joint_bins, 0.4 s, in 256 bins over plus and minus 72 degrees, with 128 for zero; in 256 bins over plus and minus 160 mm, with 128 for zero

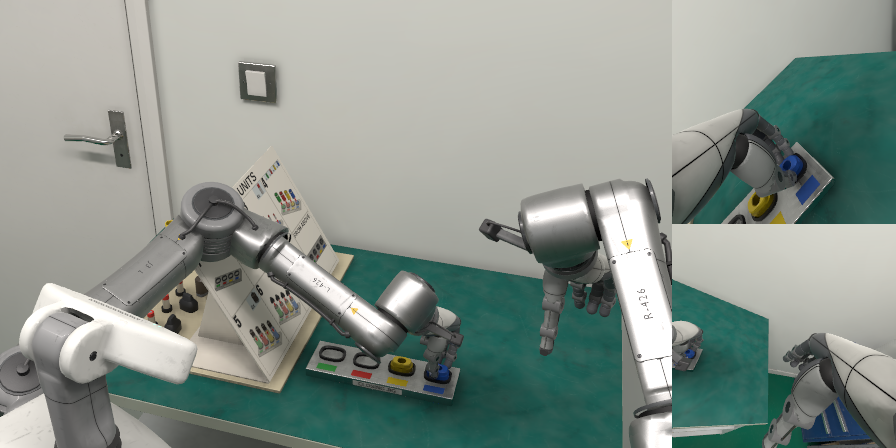R joints 94 70 -49 90 -98 95 -141, 623 -251 317, 0 0 -100, 100 0 0, 104, tips 9 -10 133, 25 112 135, 7 113 135, -11 113 131. L joints 99 35 -96 100 61 -74 104, 709 -2 43, 1 1 -100, -98 -18 -1, 18, tips 16 -33 134, 26 -68 136, 7 -66 136, -11 -46 60. Torso joints 552. Base. Camera -204 -595 959, 64 59 -50, 68 -73 0

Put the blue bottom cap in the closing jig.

128 128 128 128 128 128 128 255 128 128 128 128 128 128 128 128 128 128 128 128 128 128 128 128 128 128 128 7 130 130 128 128 128 128 128 127 128 128 128 128 128 128 128 128
